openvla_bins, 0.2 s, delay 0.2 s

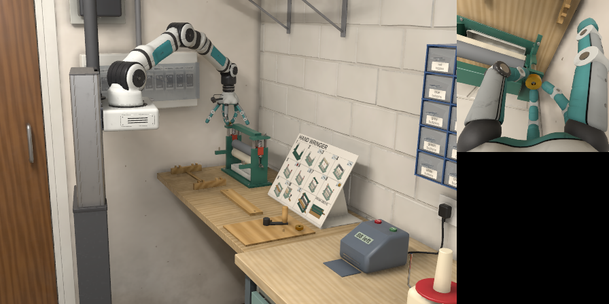R 0 -150 2638, -1 97 25, 20 -25 95, 34, tips 0 -25 145, 99 -32 140, 15 20 145, -13 21 146, -100 -32 139. Base. Camera 1598, 1 -97 -25

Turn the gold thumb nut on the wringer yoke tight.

128 128 128 129 52 107 49 128 131 128 128 128 128 126 126 128 129 126 128 128 128 128 128 128 128
